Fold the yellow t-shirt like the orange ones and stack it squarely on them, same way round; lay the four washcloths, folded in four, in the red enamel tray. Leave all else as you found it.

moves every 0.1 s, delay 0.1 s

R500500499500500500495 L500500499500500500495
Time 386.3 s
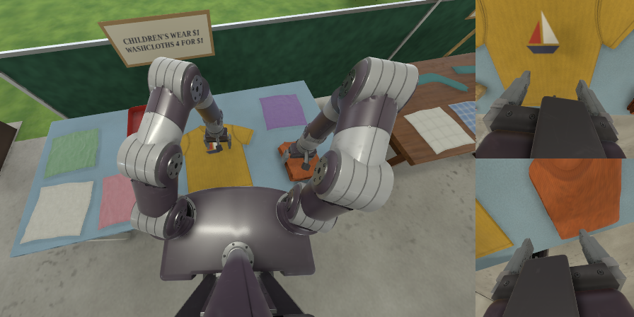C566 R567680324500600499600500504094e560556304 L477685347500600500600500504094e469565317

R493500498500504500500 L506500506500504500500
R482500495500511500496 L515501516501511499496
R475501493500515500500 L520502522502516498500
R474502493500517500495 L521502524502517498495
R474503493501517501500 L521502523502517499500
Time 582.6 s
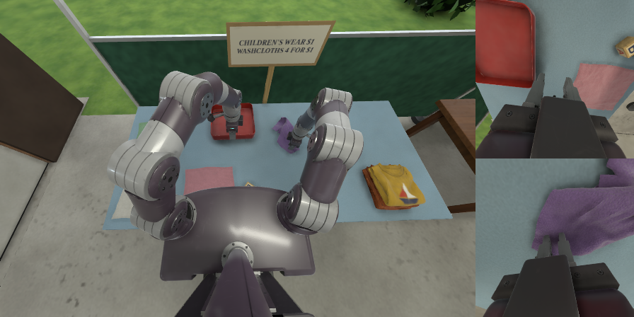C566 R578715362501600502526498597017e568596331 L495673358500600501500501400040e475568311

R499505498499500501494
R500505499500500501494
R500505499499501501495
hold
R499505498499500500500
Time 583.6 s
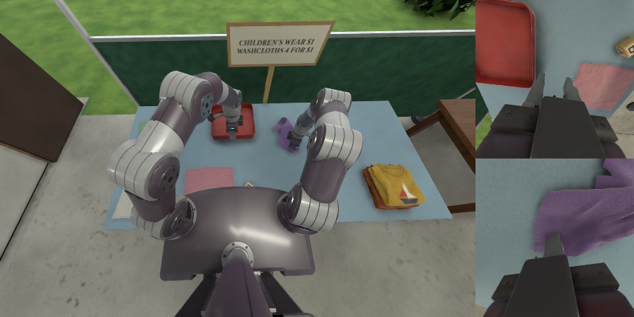C566 R578715363501600501526499597000e568596331 L495673358500600501500501400040e475568311

R496503486
R496503484
R496503483
R495503481
R495504482
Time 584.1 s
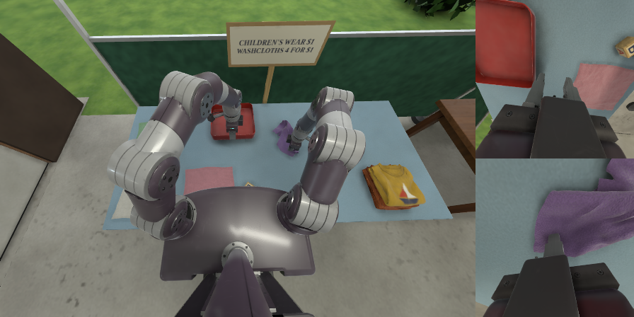C566 R577715357501600501526499597000e568594329 L495673358500600500500500400040e475568311

R497504487
hold
hold
hold
hold
R498499496
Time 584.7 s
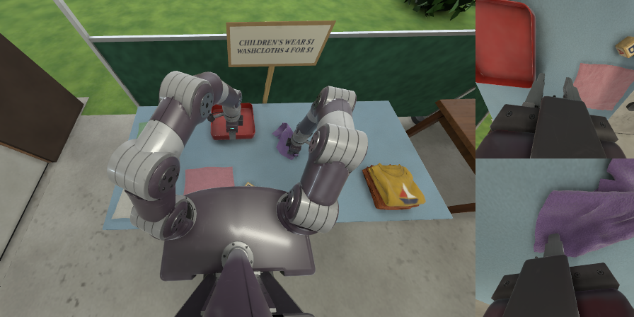C566 R576715352501600501526499597000e568592328 L495673358500600500500500400040e475568311

R498494495500500501513
R499493496
R499494495500500500525
R498496495
R498496494499500500513
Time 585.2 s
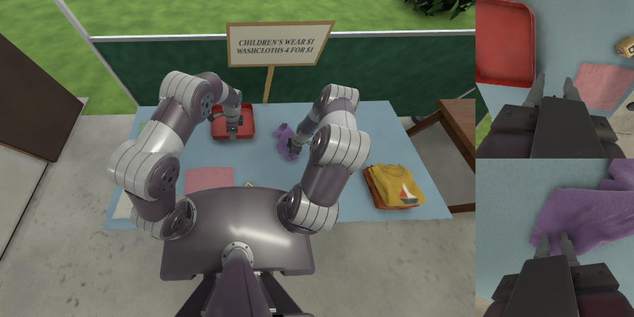C566 R575712350500600501526499597025e568590327 L494673358500600500500500400040e475568310

R498497493
R499499494
R499500496
hold
hold
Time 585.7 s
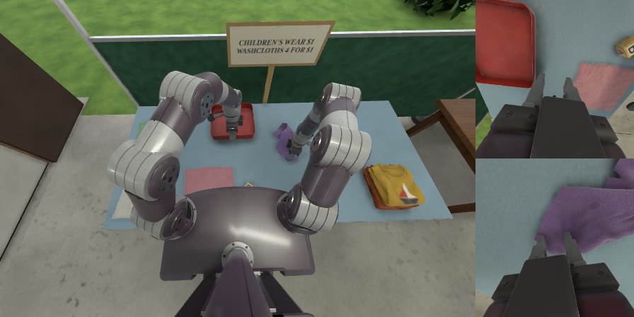C566 R574711348500600500526500597038e567588326 L494673358500600500500500400040e475568310

hold
R495502495501498500496
R491504491501495500493
R491505492500494500500
R494505494500494500500
R497506496
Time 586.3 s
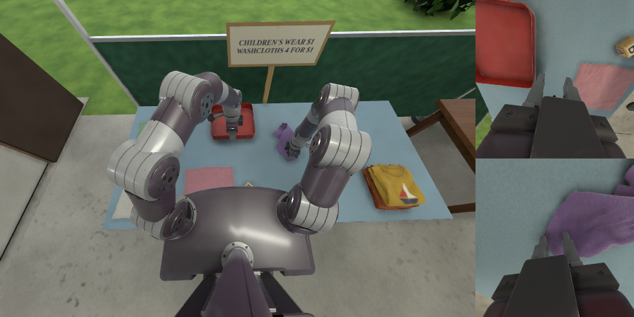C566 R572713346500600500521500598031e566588326 L495673358500600500500500400040e475568311

R499507498
R499507499
R499506500
hold
hold
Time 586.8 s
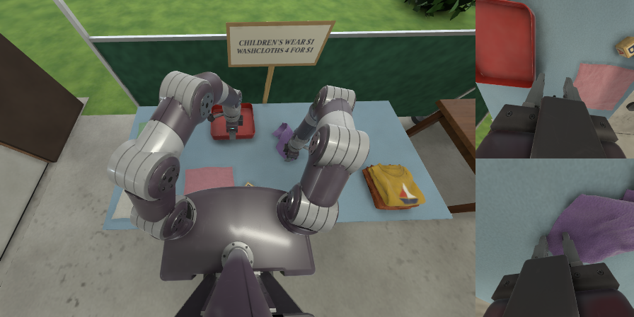C566 R571715345500600501518499598031e566591327 L495673358500600501500501400040e475568311

hold
R500505500500500500494
R500505501500500500490
hold
R500505500499500500496
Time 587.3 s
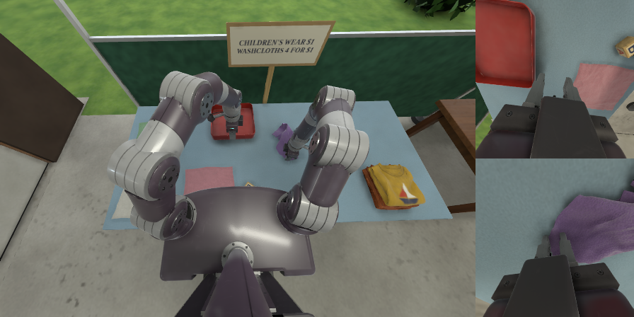C566 R571715346500600501517499598021e566591327 L495673358500600501500501400040e475568311

R500505501
R500505500500500500495
R500505501
R500505500499500501494
R500505501499500501494
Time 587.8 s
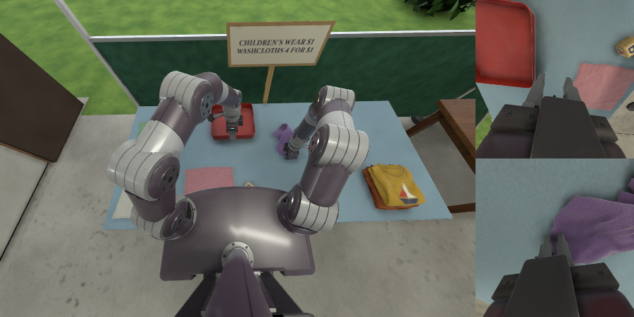C566 R571715347500600501517499598004e566591328 L495673358500600501500501400040e475568311

R500505500499500500495
hold
R500505500500500500500
hold
hold
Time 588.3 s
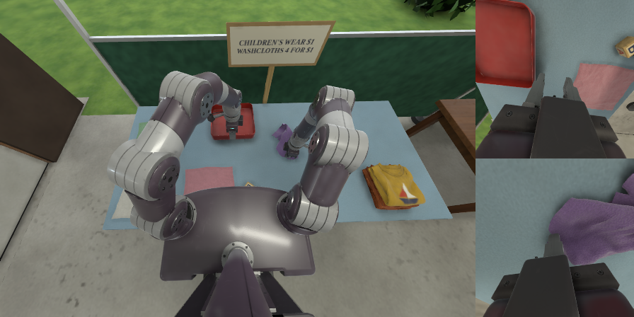C565 R571715347500600501517499598000e566591328 L495673358500600501500501400040e475568311

R499504496
R499504492
R498503489
R498503488
hold
